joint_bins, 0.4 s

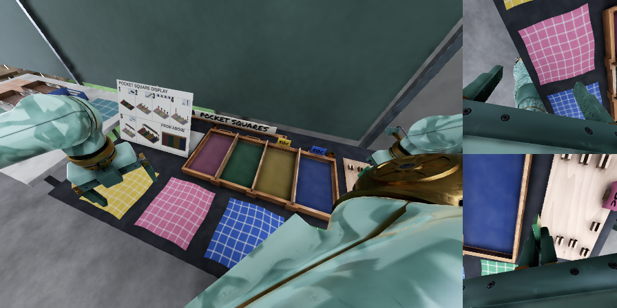R joints 43 132 -97 117 116 -31 12, 100 -608 940, 11 -6 -99, -51 -86 0, 5. L joints 99 22 -92 101 127 -108 114, 440 52 1032, 0 0 -100, 0 -100 0, 110. Torso joints 353. Base. Head -35 48. Camera 125 -46 1388, 55 -38 -74, -58 -82 0

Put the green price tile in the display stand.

110 99 184 123 122 99 140 1 128 128 128 128 128 128 128 255 128 128 128 128 128 128
